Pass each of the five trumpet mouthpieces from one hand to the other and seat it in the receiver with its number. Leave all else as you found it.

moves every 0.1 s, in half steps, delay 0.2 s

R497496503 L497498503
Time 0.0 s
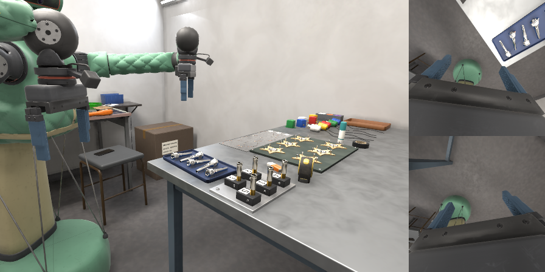C515 R434539366500600500485500401110e319449326 L487525487500600500485500401110e466485611

hold
R496496498500502500500
R495494494501504499500 L499496501
R493492493503508497500e496520493
R492492491503510497500e493532490
R489494488503514497500e489538488
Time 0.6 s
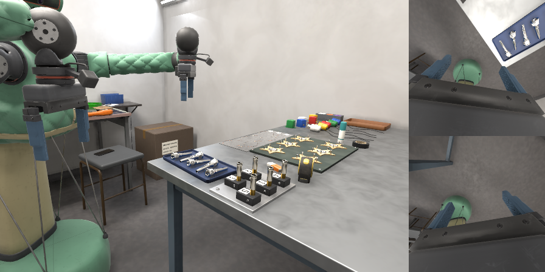C515 R434539365500600501483501401110e318450325 L487526487500600501485501401110e466485611

R489496488504516496500e486544488
R489494488507516496500e484548488
R491496490507518496500e482558486
R490496492507518496500e486562488
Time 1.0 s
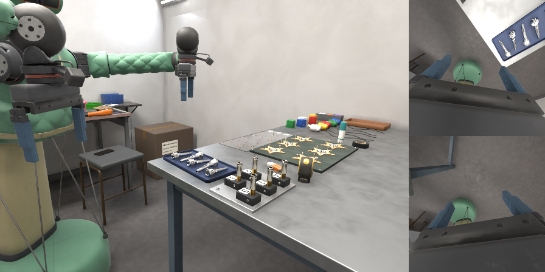C515 R432538363503600504473505404110e312459322 L487525487500600501485501401110e466485611

R492500497509518498500e489566488
R494500500510518499500e496566490
R498500504510518499500e502576490
R501500507509516498500e506582492
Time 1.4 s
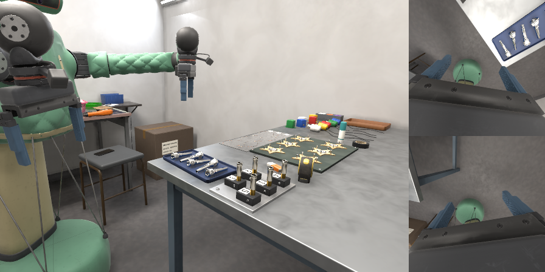C515 R432539361506599510461512409110e307473320 L487525487500600501485501401110e466485611

R504502510509514498500e510586493
R505502514509514498500e514596495
R506502519510512499500e520612495
R509500519509510498500e524610500
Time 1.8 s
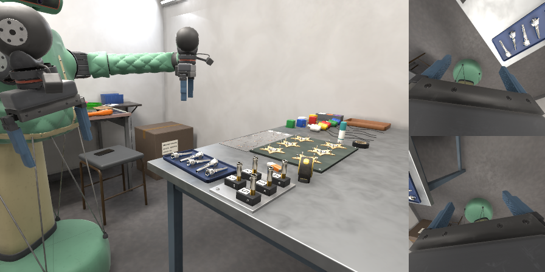C515 R434539363509598516451518415110e307486318 L487525487500600501485501401110e466485611

R510494520509508498500e532612503
R513494520507506499500e539604505
R511496517504506499500e535578506
R508496515504504499500
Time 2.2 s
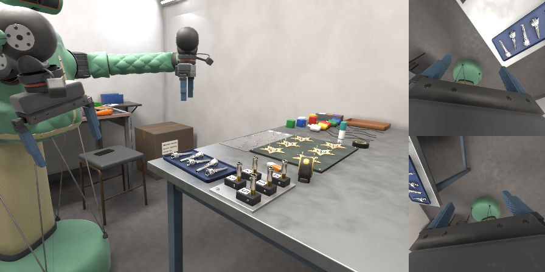C515 R437540366512597522445525420110e310502318 L487525487500600501485501401110e466485611

R504496510
hold
hold
R496498501
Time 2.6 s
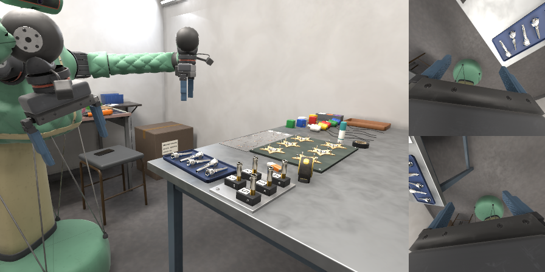C515 R439539369512596524444527422110e314510319 L487525487500600501485501401110e466485611

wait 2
R496496501
hold
R494494503
R491492502
hold
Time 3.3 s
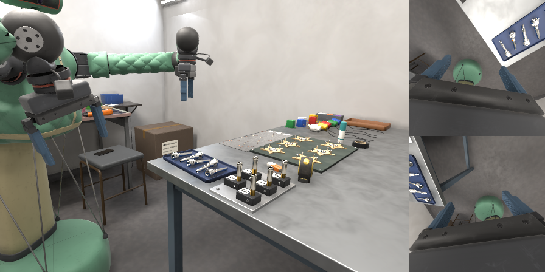C515 R439540369512596524444527422110e314510319 L487525487500600501485501401110e466485611

hold
hold
R501498501494508503460 L500500500499494499460
R506498503488516505460 L500502497500488497460
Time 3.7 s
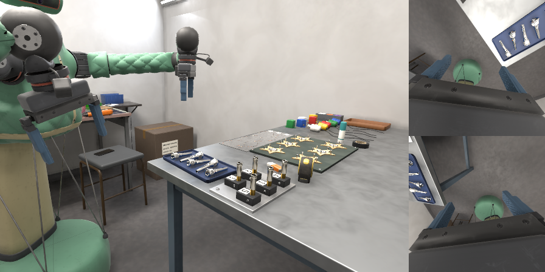C515 R439539369512596524444527422110e313509319 L487525487500600501485501401110e466485611

R518496508484524506460e567594514 L501506489500482497460
R531494513483526508460e592602521 L501510477500480497460
R546494520481528509500 L503518468500480497460
R557490524480528508500 L505524461500480497475
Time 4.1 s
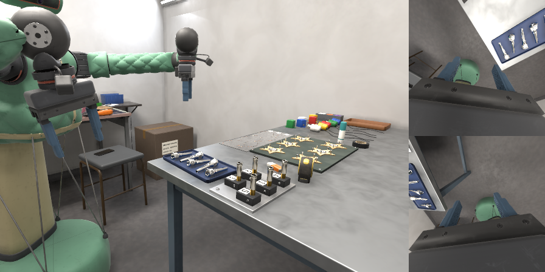C515 R440539369512598518437521425074e320518320 L487526486501600501491501400074e466485610

R561488528480526508500 L505524461500480497500
R557486529483522508500 L503522465500484497500
R553488528486518505500e594502523 L501518469500488497500
R551488529487518504500e577464511 L501518469500488497500
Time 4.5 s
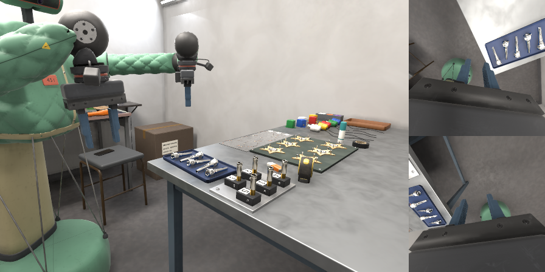C515 R452538374507600501421506439045e344533326 L489532478503600502508501400028e469487602

R551488526487518504500e576444509 L501518469499488499500
R554488526488516505500e576446512 L501520469499488499500
R555490528488516505500e577448516 L503522470500488497500
R558488528487518504500e577444519 L501522469500488497500
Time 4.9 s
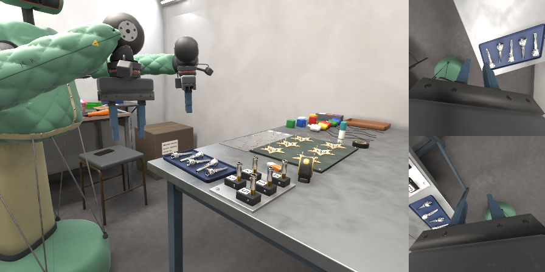C515 R464536379502599490413496451045e361528329 L490536471504600502518501402028e470489595

R560488530487518504500e578442523 L501522469500490497500
R561486531486520505500e584436529 L502524466499488499500
R565484535486522505500e592426538 L503528465499486499500
R571484536484524506500e593424545 L503532462500486497500
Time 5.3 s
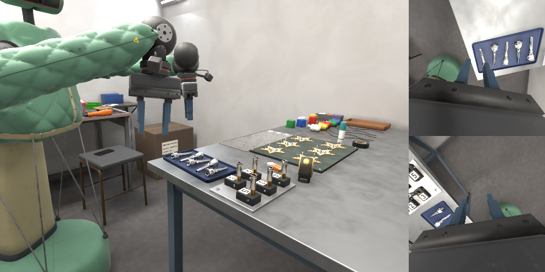C515 R475535384496598482408490461045e376515332 L491541465505600503525501403028e471491588

R572484537483524508500 L505536461500484497500
R571484536480528508500e598412565 L503542459500482497500e500518465
R565484535478530509500e595396571 L503548459499478496500e503530443
R555480528477532507500e584394575 L503548462500478494500
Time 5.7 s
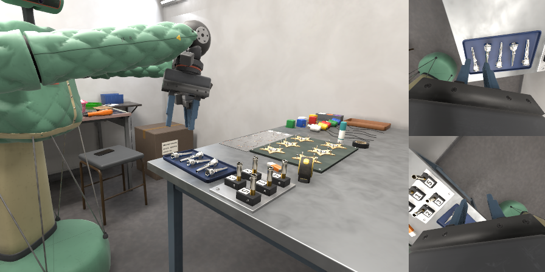C515 R491532392486595471404480481045e394499340 L492549455506600504536501407028e472494579

R537484523478530506500e569414570 L501548472502478496500
R516490512481524506500e551442556 L501538486500482497500
R505492506488516505500e534464540 L497524494499486499500
R500496503494508503500e523486525 L499510499
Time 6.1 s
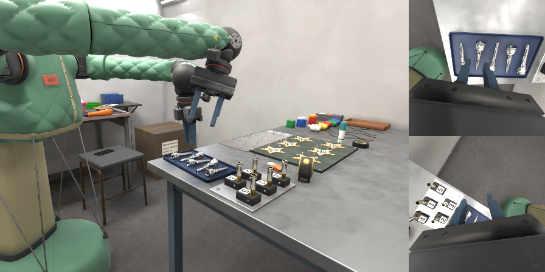C515 R503530397472588461404473507045e409478354 L493560447508600505551501414028e472499570

hold
L499498501
hold
hold
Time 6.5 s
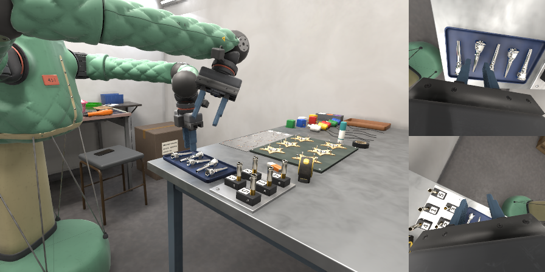C515 R504530398467585458406471516045e412471358 L493564446508600506556500417028e472501569

hold
R500496503 L497492503
R500496503 L496492504
hold
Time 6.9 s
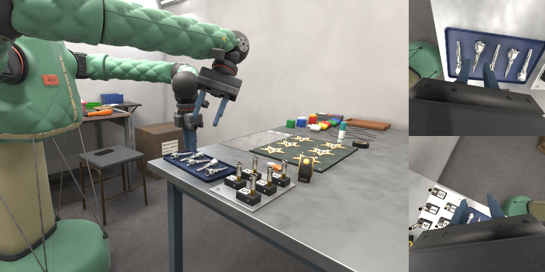C515 R504530398467585458406471516045e412472358 L493564446508600505556500417028e472501569

R498496504
hold
hold
L499508501
L499528501
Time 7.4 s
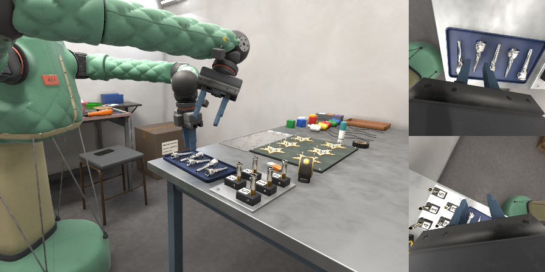C515 R505530398467585459406471516045e413472358 L493563446508600505556500417028e472501569

L499540501501500499500
L499542501
L499528501
L500514503
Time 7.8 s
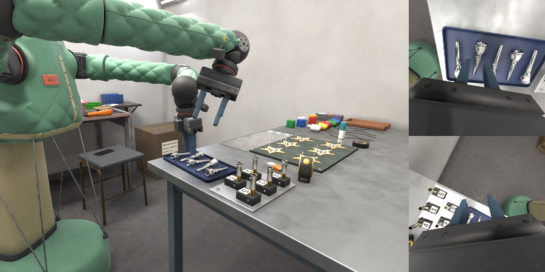C515 R505530398467585459406471516045e413472358 L493567446508600506556500417028e471504569

L497504503
L497500503
hold
L499496501500500500472
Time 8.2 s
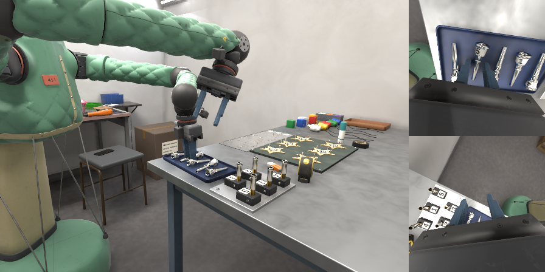C515 R505530398467585458406471516045e413472358 L493573446509599506556500417028e471506568

hold
hold
hold
hold
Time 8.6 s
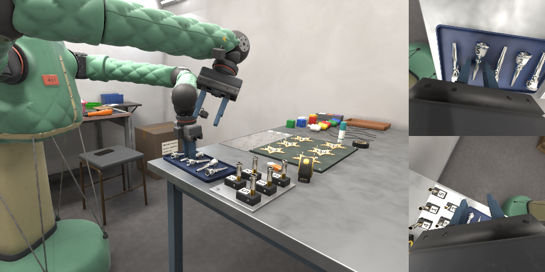C515 R505530398467585459406471516045e413472358 L493573446509599506556500417016e471506568

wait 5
L499492501499500499500
L499476501500502492500
L501458499502506482500e502466485
L502444490504508472500
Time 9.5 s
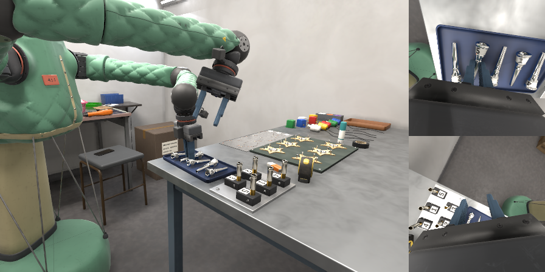C515 R505530398467585459406471516045e413472358 L493573446509599506556500417011e471506568

R498496504 L504436483506508468500
R501494516500502506500e527490530 L507438475507508466500
R504496531502504511500e539478546 L509446468507508466500
R509494554502504514500e552474563 L510454464506508465500
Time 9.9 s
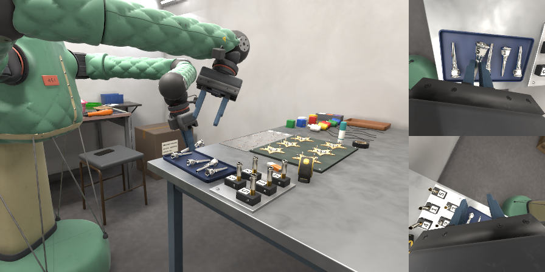C515 R505530398466585459406470516045e413472358 L494562443530595508550492414011e472496566

R514496569502504514500e556474573 L510458461504508466500
R515496576501502513500e559478579 L510462458504508466500
R514500577504502513500e557484580 L509464454506508465500
R511504574504504513500e554492580 L511468452506508465500
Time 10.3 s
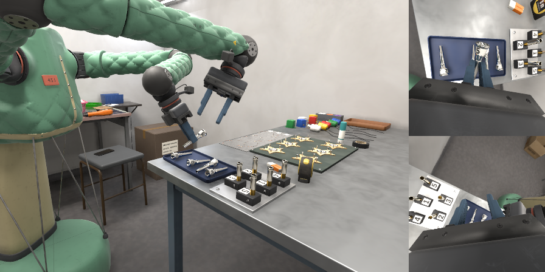C515 R508529410457581461410460518045e420465368 L497553435552585510542484411011e470486556

R505506571502504514500e552494580 L511472452507508466500
R496514552502504514500e541498566 L507478461506508471500
R490516531502504514500e530506548 L504484472504506478500
R491508514e521512529 L502488487
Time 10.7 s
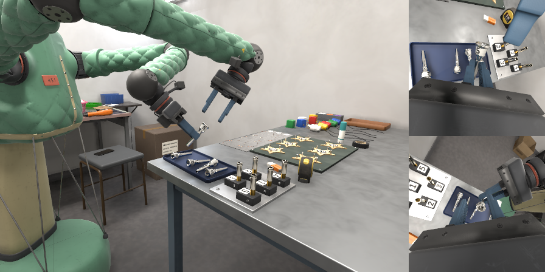C515 R509531423449578463414452519045e429459383 L499548426570571510534480408011e468478543

R495500507 L500492497
L500496503499500499500
L497498503
hold
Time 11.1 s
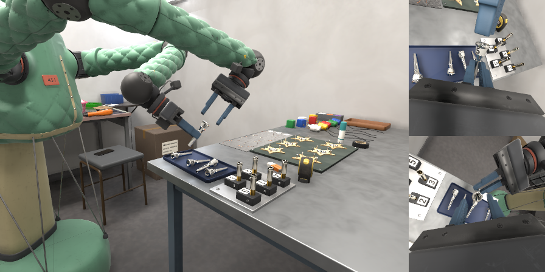C515 R508533427443574465418447520045e432458388 L500546422577563510529479407011e466476538

hold
R497498503
R487508498
R478520493
R475524490
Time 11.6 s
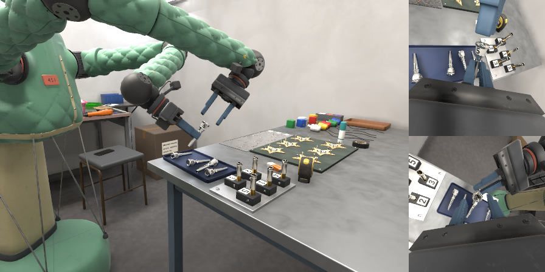C515 R508534427443574465418447520045e431458387 L500546422577563509529478407011e466476538

R480518493
R487512495
hold
R497500503
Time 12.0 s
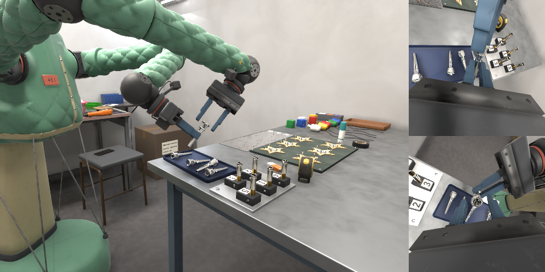C515 R504538425443574465418447520045e430459384 L500546422577563509529478407011e466476538

R497498503500500500460
R497496503500500500460
R499496501500500500460
R497496503500500500460
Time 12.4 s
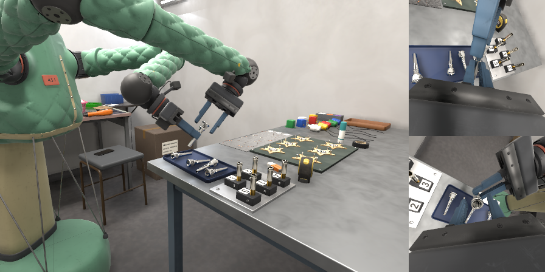C515 R504540425443574465418447520045e429460383 L500546422577563509529478407011e466476538

hold
hold
L500496503500500500517
hold
hold
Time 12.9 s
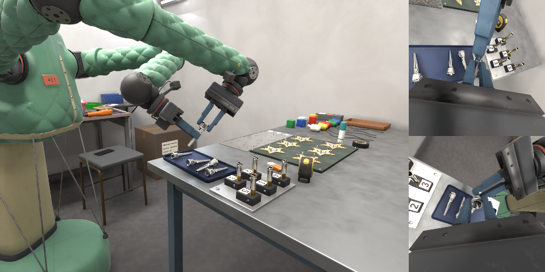C515 R504539424443574465418447520026e429460383 L500546422577563509529478407011e466476538

hold
R499496501 L496496501499500501500
L487488501498496507500
R499494499501500499500 L477482502497494514500
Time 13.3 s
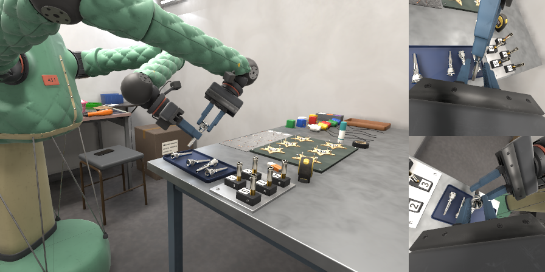C515 R504540424443574465418447520026e429460383 L500546422577563510529478407028e466476538

R509492481505500493500 L476480503492490521500
R522488458508500488500 L480484505492486527500
R537482437512500481500e488508478 L490494507492484529500e504530502
R547478424514500477500e481506474 L498506507492486529500
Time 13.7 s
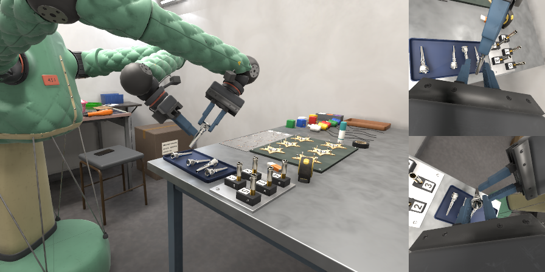C515 R505539421446577467416449519026e428460381 L496543422568572511537479410028e466477539

R552474420512500475500e486512475 L509516510492486529500
R555474420512500475500e488516478 L518522514492486529500
R557476423514500474500e492518483 L522530515490486528500
R557480423514498474500e495522486 L525534515492486527500
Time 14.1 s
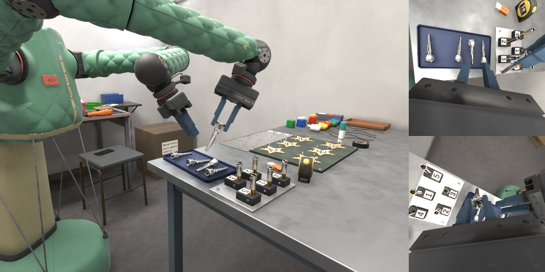C515 R516535405459588475409462514026e423459374 L497546423549586513551483416028e468482542

R554482423515498472500e495528483 L525540515493486528500
R552486423517500471500e492532480 L524540511492486529500
R543496431518500470500e488534475 L521542511490484528500
R531506445518500470500 L517540509492486527500
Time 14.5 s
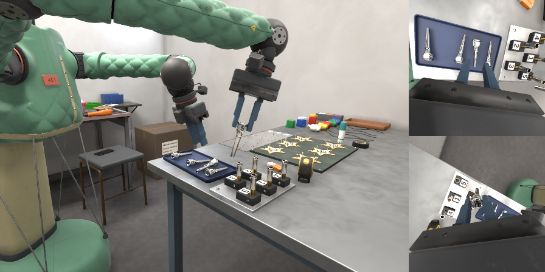C515 R528532388477596486403478510026e418461367 L503554426529595512562491422028e469492545

R514514462515500472500 L510532508492488524500
R502516482512500478500 L504522504495490518500
R496508496 L500510503498494510500
R497500500502500496500
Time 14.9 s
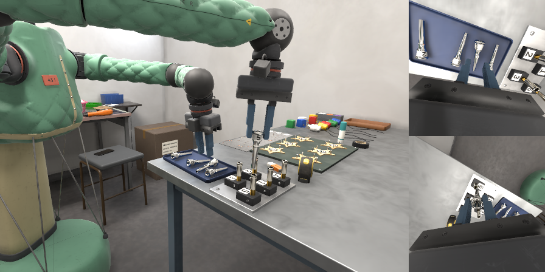C515 R534534378495600497401495509026e411466358 L506562427511599508570498429028e469502546

L498496504
hold
R497496503
L497496500
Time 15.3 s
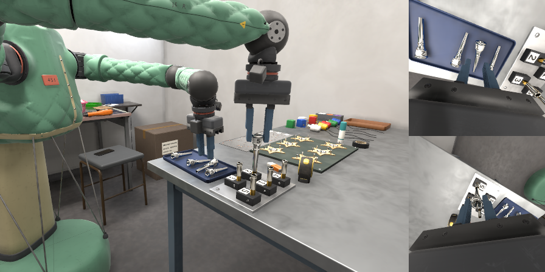C515 R534536377500600500400500509026e408467355 L506563427507599508572500431028e469504546

hold
L497496500
L497496500
hold
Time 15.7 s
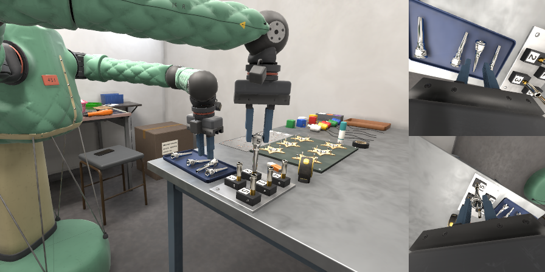C515 R534536376500600500400500509026e408467355 L506563427507599508572500430028e469504546

hold
hold
R497500503 L497516503497502500500
R497506503500500497500 L497534503
R497510503 L498544504
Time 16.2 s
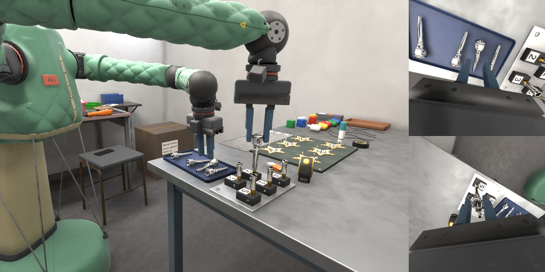C515 R534536377500600500400500509026e408467355 L506564427507599508572500430028e469504546

R499512501 L499536501
R497516503 L499522501e494518484
R497522503 L497510503500500500472e495510483
R497522503 L497502503
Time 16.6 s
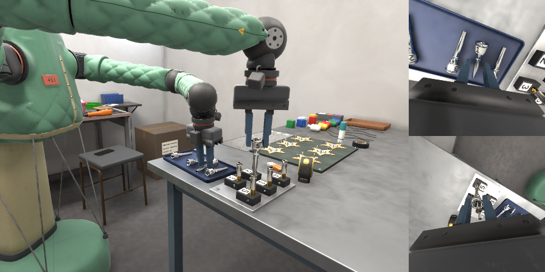C515 R534539377501600500400501509026e408469354 L506572427507600507571500430028e468510546

R499524501
R499518501
R499518501
R499510501
